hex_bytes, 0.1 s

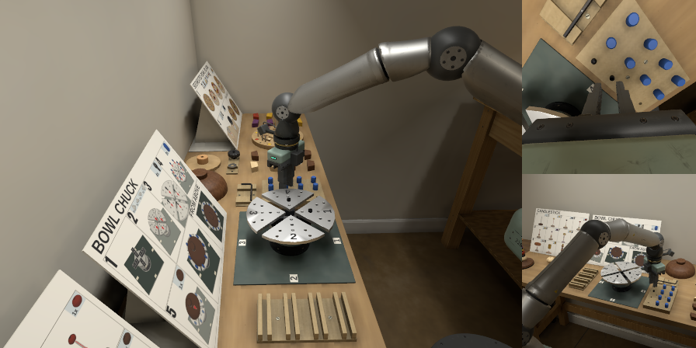R 60 490 792, 0 100 0, 64 0 77, 22. Base. Camera 556, -1 50 87, 100 2 0

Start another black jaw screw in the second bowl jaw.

80780D848800800736CC3800800800
